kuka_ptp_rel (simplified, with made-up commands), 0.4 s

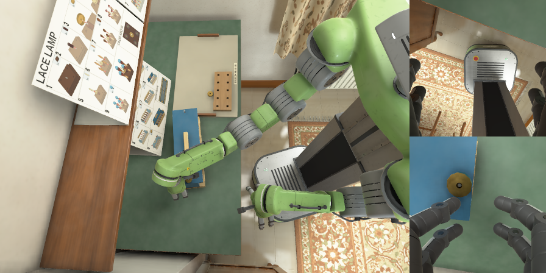R joints -16 37 27 49 122 145 51, 647 -41 168, 1 0 -100, 5 100 0, 38, tips 18 -27 147, 18 27 147, -18 27 147, -18 -27 147. L joints -16 -55 93 82 104 165 -150, 374 121 179, 1 0 -100, 0 -100 0, 126, tips 18 74 147, 18 -74 147, -18 -74 147, -18 74 147. Torso joints 755. Base. Camera 514 168 1213, -2 -34 -94, -96 27 -8

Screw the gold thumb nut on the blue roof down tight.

R: PTP_REL {A1 0.92, A2 -4.34, A3 3.55, A4 3.30, A5 -4.70, A6 5.77, A7 -5.65}
R: GRIP(37.7)
L: PTP_REL {A1 -0.09, A2 -0.63, A3 1.21, A4 -0.57, A5 -0.03, A6 0.02, A7 0.06}
SET_torso({t1 -4.2})
